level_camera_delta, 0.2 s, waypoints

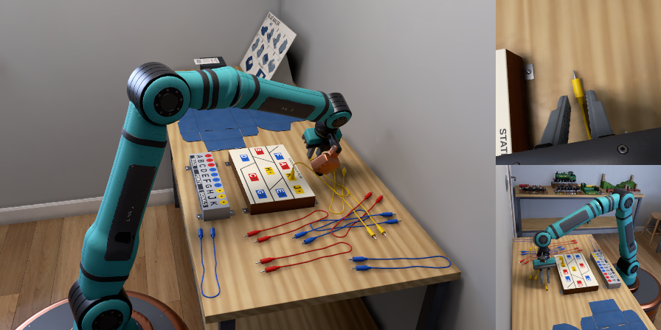R 225 767 1377, -14 89 44, 95 0 31, 22. Camera 1604, 0 51 86, 100 -1 0

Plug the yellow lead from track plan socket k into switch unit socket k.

R496521510500500500500
